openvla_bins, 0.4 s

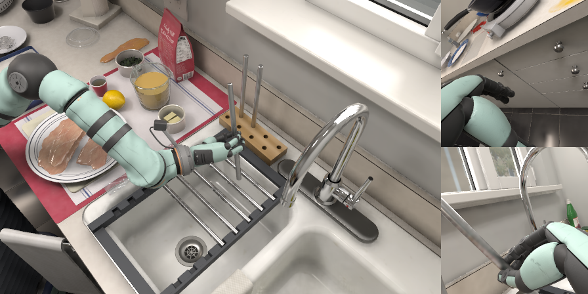R 30 -25 804, 55 -42 72, 83 17 -53, 7, tips 13 29 104, 17 48 105, 3 49 105. L -1191 -238 1100, -1 61 79, -6 79 -61, 81, tips 13 10 103, 18 -89 104, 3 -89 105. Base. Camera 775, 1 -61 -79

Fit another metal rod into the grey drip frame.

93 167 117 48 105 84 0 128 128 128 128 128 128 128 128 128 128 128 128 128 128 128 255 128 128 128 128 128 128 128 128 128 128 128 128
